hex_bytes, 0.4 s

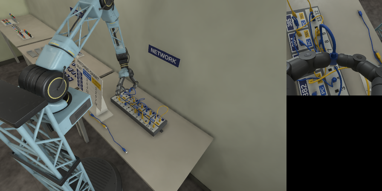R -54 808 901, 26 70 -67, -90 -7 -42, 8, tips 0 -18 157, 30 94 176, 0 13 159, -30 98 175. Base. Camera 1050, 4 69 73, 100 -6 0

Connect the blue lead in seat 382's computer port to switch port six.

5DF784BB0B53A556CEFFF800800800800800800800800800800800800800800800
